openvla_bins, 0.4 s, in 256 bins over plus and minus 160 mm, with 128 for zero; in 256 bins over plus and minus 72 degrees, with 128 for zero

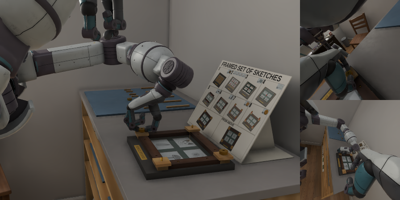R -96 -121 672, -1 97 24, 38 -22 90, 16, tips 24 32 133, 26 84 135, 8 55 93. L -30 115 1148, -3 97 24, 99 6 -12, 7, tips 28 -39 133, 27 -76 135, 9 -56 79. Base. Camera 427, 0 -97 -24

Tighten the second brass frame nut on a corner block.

128 128 128 128 128 128 35 128 128 128 128 128 128 128 128 128 128 128 128 128 136 130 0 127 129 127 128 128 128 128 128 128 128 128 128
